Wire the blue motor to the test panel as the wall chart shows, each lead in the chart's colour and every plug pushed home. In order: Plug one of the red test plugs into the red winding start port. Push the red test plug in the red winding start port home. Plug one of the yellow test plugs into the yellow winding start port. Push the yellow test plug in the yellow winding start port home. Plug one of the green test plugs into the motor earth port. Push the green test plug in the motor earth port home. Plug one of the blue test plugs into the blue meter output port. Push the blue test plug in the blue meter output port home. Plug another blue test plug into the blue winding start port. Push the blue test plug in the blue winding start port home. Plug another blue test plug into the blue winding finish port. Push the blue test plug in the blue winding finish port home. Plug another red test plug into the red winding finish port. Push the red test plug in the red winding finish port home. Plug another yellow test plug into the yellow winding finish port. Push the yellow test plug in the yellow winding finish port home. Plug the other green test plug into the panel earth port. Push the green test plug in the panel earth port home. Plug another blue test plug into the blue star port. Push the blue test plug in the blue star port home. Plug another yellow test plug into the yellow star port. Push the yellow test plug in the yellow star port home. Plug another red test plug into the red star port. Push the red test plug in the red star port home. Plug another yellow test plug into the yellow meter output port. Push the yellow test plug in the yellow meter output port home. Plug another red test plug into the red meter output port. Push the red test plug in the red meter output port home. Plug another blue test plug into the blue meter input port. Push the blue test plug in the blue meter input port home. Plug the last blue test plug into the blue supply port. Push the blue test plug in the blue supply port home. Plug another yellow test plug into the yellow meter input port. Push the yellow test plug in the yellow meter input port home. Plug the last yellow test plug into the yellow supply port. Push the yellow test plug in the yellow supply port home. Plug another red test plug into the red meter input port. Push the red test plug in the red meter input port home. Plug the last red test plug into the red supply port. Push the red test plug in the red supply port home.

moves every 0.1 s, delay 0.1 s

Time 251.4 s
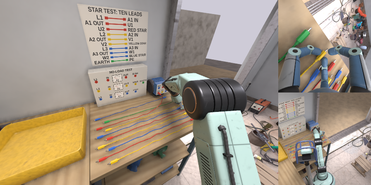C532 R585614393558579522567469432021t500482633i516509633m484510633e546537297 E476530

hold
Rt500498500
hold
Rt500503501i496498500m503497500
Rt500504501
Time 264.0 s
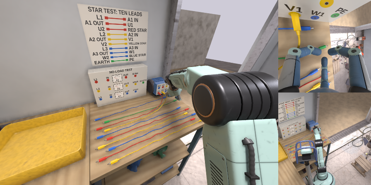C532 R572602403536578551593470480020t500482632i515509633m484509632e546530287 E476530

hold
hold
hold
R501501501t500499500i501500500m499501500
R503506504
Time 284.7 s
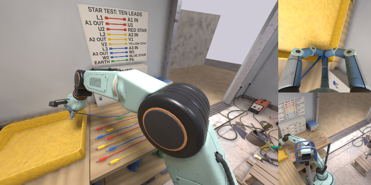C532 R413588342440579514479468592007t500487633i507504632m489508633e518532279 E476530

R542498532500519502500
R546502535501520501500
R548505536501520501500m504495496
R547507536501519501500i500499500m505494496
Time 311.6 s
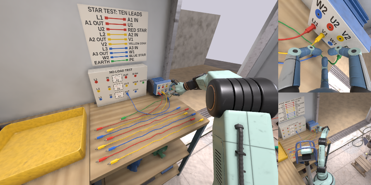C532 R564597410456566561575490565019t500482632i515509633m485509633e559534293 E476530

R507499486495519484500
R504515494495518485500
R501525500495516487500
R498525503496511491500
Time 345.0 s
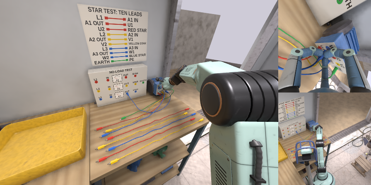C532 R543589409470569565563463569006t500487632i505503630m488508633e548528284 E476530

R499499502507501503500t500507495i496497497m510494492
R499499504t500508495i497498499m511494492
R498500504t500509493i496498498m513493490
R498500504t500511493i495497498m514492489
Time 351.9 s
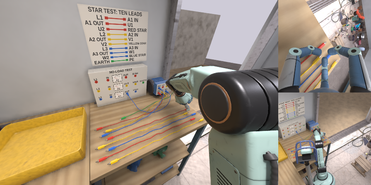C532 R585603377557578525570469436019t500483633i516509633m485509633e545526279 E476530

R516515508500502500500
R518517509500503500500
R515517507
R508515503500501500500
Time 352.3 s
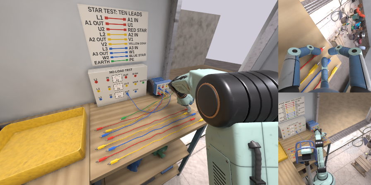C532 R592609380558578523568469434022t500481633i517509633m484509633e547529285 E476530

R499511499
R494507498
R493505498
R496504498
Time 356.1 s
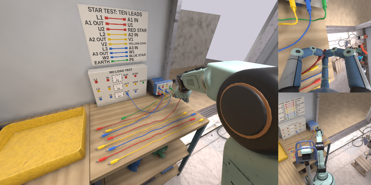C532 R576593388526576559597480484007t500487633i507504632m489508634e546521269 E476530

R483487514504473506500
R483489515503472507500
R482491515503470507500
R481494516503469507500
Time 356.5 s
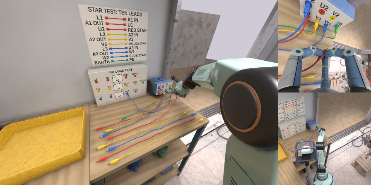C532 R568588394494574567596487523007t500487633i507504632m489508634e547522270 E476530

R480497516503469508500
R482501517502472508500
R485503517501478506500
R488504515500485504500i501500501m505493495
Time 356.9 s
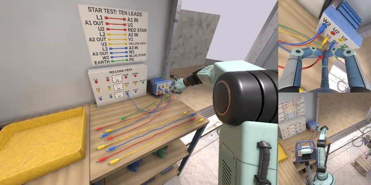C532 R559587401460570559580495560007t500487633i507504632m489508634e553527282 E476530

R491503511500492503500t500504497m505494495
R495501507m504495496
R498500503
hold
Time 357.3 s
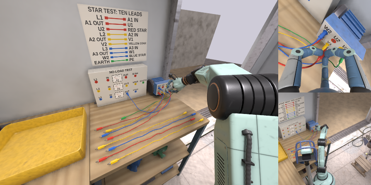C532 R556588405452569555573497568007t500487633i507504632m489508634e557531290 E476530

hold
R499501503500499500500
R497501508501498500500
R496502511501498500500
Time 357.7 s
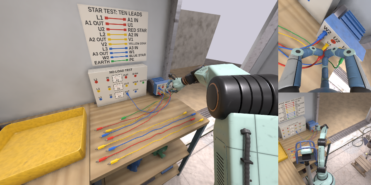C532 R555589406452569554573497569007t500487633i507504632m489508634e557532291 E476530

R495502512501498501500
R495501511
R496501509501499500500
R497500506
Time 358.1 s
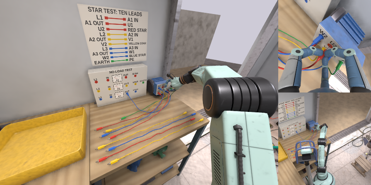C532 R553589411450568554571497570007t500487633i507504632m489508634e558535295 E476530

R498500504
R499500503
hold
hold
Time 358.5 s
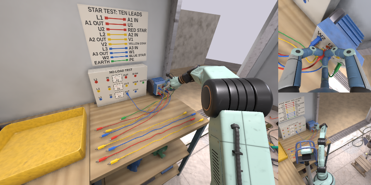C532 R552589413450567554571496571007t500487633i507504632m489508634e558536296 E476530

hold
Ri499500500m505494495
Rt500505497
R500500500501501501500t500507496i497498498m508493493
R500500500505502502500t500510493i492496494m512490489
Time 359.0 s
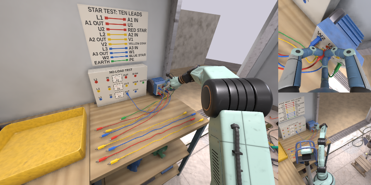C532 R552589413450567554571496571007t500487633i507504632m489508634e558536296 E476530

R500500501507503503500i492495494
R499500502507503503500t500509494i495497497m511491490
R499499503506502503500t500510493m512490489
R499500504t500511491i496498498m514489487
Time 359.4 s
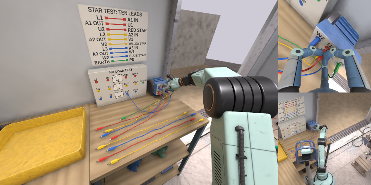C532 R552589413449560562574493567004t500487633i504502629m488507634e557534294 E476530

R498500505501501500500t500513491i495497498m515489486
Rm515488485
hold
Ri496498498
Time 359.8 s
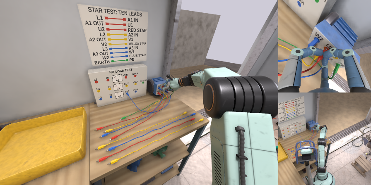C532 R552589414449558564574492566004t500487634i504502629m488507634e557534294 E476530

hold
Rt500509494i498499499m510492491
R500500501t500502499i499500500m503498498
Rt500498500i501501500m499501500
R500500500t500496500i503502500m497502500
R501501498t500494500i508505501m494503500
R502502494498498499500t500494499i509505502
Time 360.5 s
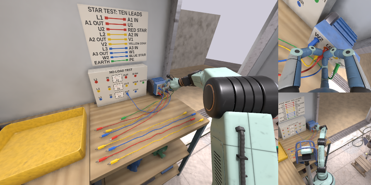C532 R552589414449558564574492566008t500484634i505503629m487508633e557534293 E476530

R503502491496497498500t500498499i508505502m498500499
R503502491496498498500t500501499i505503502
R502501493497498499500i503502502m501499499
R501501496498499499500
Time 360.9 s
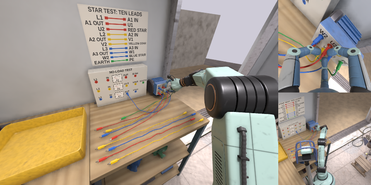C532 R553590410449562559572493569019t500482632i514508631m484509633e557533293 E476530

Rm501500500
hold
hold
Rt500505500i496498500m504497500
hold
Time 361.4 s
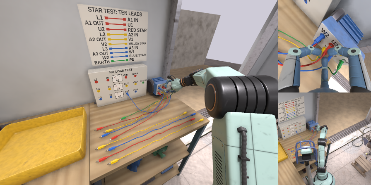C532 R553590409449563558572494569019t500482632i515508632m485509633e557533292 E476530

Ri496498500m504497500
Rt500504500i496497500m505498500
Rt500504500i496497500m505498500
Rt500504500i500500499m505498500
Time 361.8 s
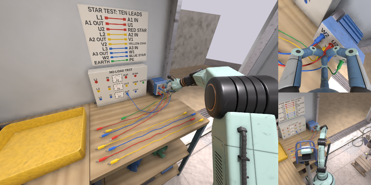C532 R553590409449563558572494569008t500488633i510506633m490506633e557533292 E476530

Rt500501499i498499499m502499499
Rt500504496i494496495m506496494
Rt500508494i489493492m511493490
Rt500508495i490494494m510494492
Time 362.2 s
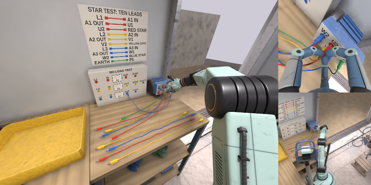C532 R554590409449563558572494569006t500488633i510505632m490506633e557533292 E476530

hold
R499500503i492496496
R498500505
R497501508t500509494i492496495m513493490
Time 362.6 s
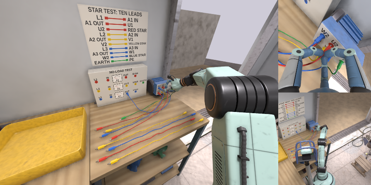C532 R553590410449563558572494570002t500489633i505502629m490505633e557533293 E476530

R496501509t500510493i493496495m514492489
R495500510i492496495
R495501510t500511493
hold
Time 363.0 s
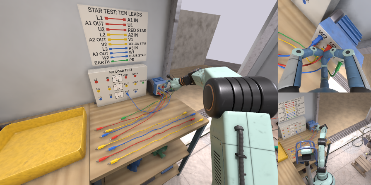C532 R553590412449563558571494570002t500488633i504502628m490505633e557534294 E476530

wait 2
R497502505t500511493i493497496m514493489
R497502504t500506495i499500499m509496493
R498502502t500499498i507504503m500501497
R500502499t500495499i511507504m495504499
R501501496t500494500i512507505m494504500
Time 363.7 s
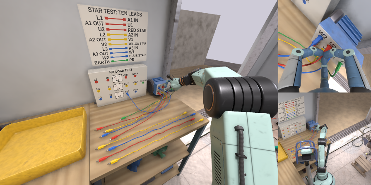C532 R553590411449563558572494570003t500488632i505502628m490505633e557534294 E476530

R502500494i512507506
R505496492i506504503
R508493489500501500500i501501501
R510490486500506499500m501500500
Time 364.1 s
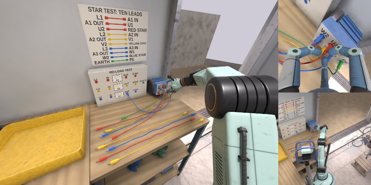C532 R554589409449563558572494569021t500482632i517510633m484509633e557533292 E476530

R511490482499512497500i498499499m501500500
R511492478499519495500
R511497476498525493500
R510503474496529492500
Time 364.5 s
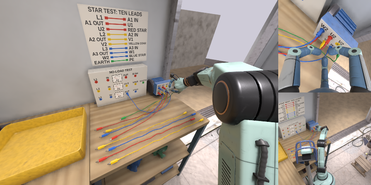C532 R559585401462565566583491556020t500482632i516509633m485509633e552526280 E476530

R511508473496531492500
R510509476496527494500
R509510479496523495500
R508512480496522495500
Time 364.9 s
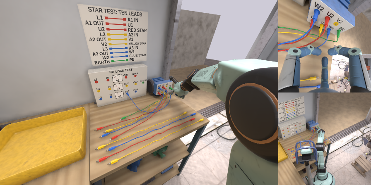C532 R565588390498570571597484518019t500482632i515509632m485509633e545520265 E476530

R508512481496522496500
R508512481495522496500
R509515480494524496500
R511517477494528497500
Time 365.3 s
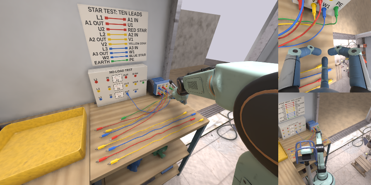C532 R569593381524574563597479487019t500482632i515509632m485509633e544519260 E476530

R512518475494530497500
R511516476493529497500
R509513480493526498500
R506511485494520499500
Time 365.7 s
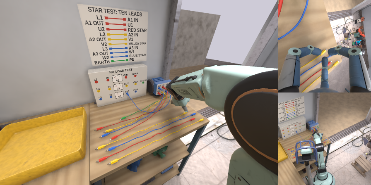C532 R574600371549577541583473452019t500482632i515509632m485509633e544520264 E476530

R503507491497512500500
hold
R501501499499501500500
R500500500
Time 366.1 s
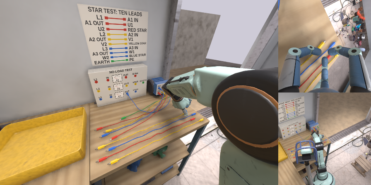C532 R577604366556578527572470438019t500482632i515509632m485509633e544521269 E476530

hold
R501502501
R505507503500497500500
R509513506500494500500
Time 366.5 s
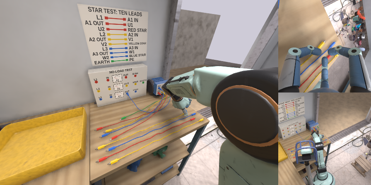C532 R577604366556578526572469438019t500482632i515509632m485509633e544522269 E476530

R512517508500492500500
R512519508500493500500
R508517505500496500500
R504514502500498500500
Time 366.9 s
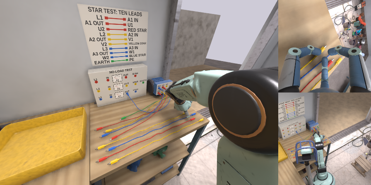C532 R581611369553578531578469445019t500482632i515509632m485509633e544522272 E476530

R502510501
R501506501
Rm499500500
hold
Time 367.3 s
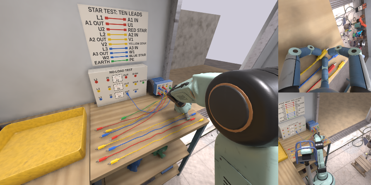C532 R582615370553579532579469446019t500483632i515509632m486510632e545523274 E476530

Rm498499501
Rt500500501
Rt500504501i496498500m502497501
hold
Rt500505500i496498500m503497500
Rt500505500i496497500m503496500
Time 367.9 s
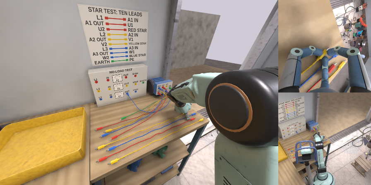C532 R582615370553579532579469447013t500486633i512507632m488509632e545523274 E476530

Rt500499500i496497500m499499500
Rt500499500i496497500
R501503501i496498500
Rt500501499i499500499m500498499
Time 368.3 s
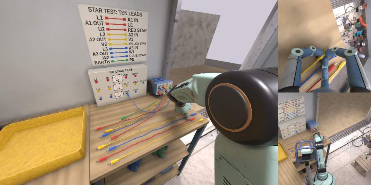C532 R582615370553579532579469447009t500487633i509505633m488509632e545523274 E476530

Rt500504498i497498497m503496498
Ri496498497m504496498
R501501501
R501498501
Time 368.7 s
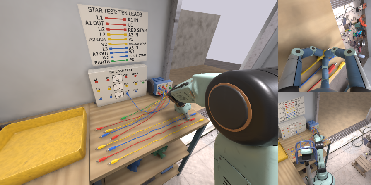C532 R582615370553579532579469447007t500487633i507504631m489509632e545523274 E476530

R499492500t500504498m504495497
R497482498
R495475497t500503498i500499500m503496497
R494476496
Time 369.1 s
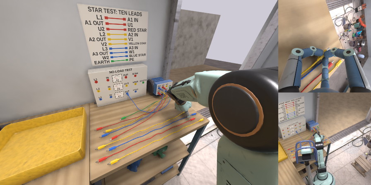C532 R582609369553578532579469446006t500487633i506503630m488509633e544522272 E476530

R495482497
R498490499m503496498
hold
hold
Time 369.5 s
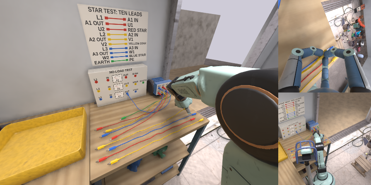C532 R580603368553578532579469447006t500487633i506503630m488509633e544521267 E476530

hold
hold
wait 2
R499498503501496500500
R497495507502491501500
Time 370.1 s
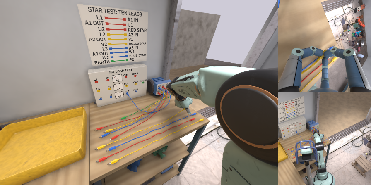C532 R580603369553578533579469447006t500487633i506503630m489508633e544521267 E476530

R496492513503484502500
R495489518505478502500
R493485521506474503500
R492484522506473504500t500504498i499500500m504496497
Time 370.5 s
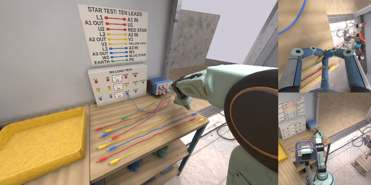C532 R577599375540577549591474468006t500487633i506503630m489508633e544520264 E476530

R493484523505473505500i498500499m504496496
R494484523505475505500
R494485524505475505500t500504497m505496496
R494487524504474506500
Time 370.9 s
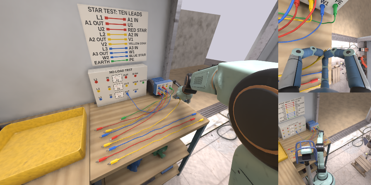C532 R574592385512575565598481503006t500488633i505503630m488508633e545520264 E476530

R493488526504472507500
R492489527504471507500
R491493527503470508500
R491498526502471508500i500499501
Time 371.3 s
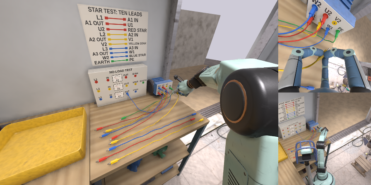C532 R570587396478572566590488542005t500488633i505503630m488508633e550523274 E476530

R492501525501474507500
R492503522500480506500
R493504518500487504500
R494503513501494502500
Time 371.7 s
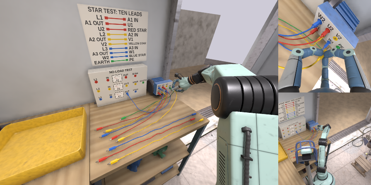C532 R565588406452569554571495570006t500488633i505503630m489508633e560533292 E476530

R496501507501498501500t500503498i501500501m504497497
hold
hold
R500500500
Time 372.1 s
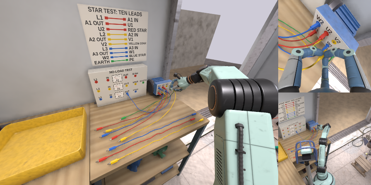C532 R564588409449568553569495572006t500488633i506503630m489509633e562536296 E476530

hold
R499501502
R498501505
R496501509500500501500
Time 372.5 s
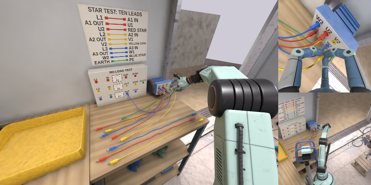C532 R564588410449568553569495572006t500488633i506503630m489509633e562536296 E476530

R495502512
R495502512501501500500
R496501510
R496500507
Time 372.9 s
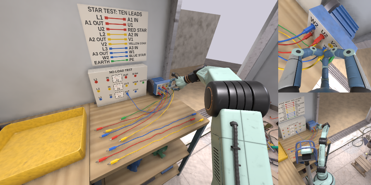C532 R562589414449567554570495572006t500488633i506503630m489509633e563539299 E476530

R497500506
hold
R499500502
Ri499500500m504496496
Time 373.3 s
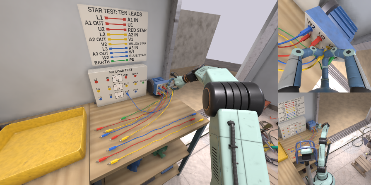C532 R561589416449567554570495572006t500488633i506503631m489509633e563540301 E476530

R500500501m505496496
Rt500504497
hold
hold
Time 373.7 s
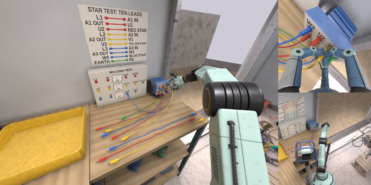C532 R561589417449567554570495572006t500488633i506503631m488509633e563541301 E476530

hold
R499501500504501502500t500505497i497499499m507495495
R499501500509503504500t500508495i493496495m511493491
R499500501509504504500t500509494i492495494m513492490
